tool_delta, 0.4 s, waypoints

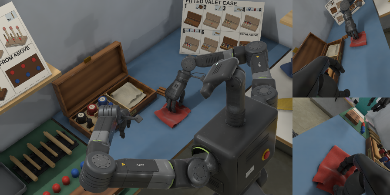R 75 1479 1472, -1 100 0, -68 -1 -73, 34, tips 15 22 124, 24 72 125, 6 71 125, -10 40 66, -21 39 59. L -150 1313 1185, 0 100 0, -19 0 -98, 43, tips 15 -18 124, 24 -76 125, 6 -76 125, -10 -40 66, -21 -40 59. Base. Camera 1496, -3 69 72, 100 5 0

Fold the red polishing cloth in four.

R501498503501500500486t500507500i500492501m500493500r500500500l499500500 L500500500500500500501t500500499i499500499m500500500r500500500l500500500 B500500500
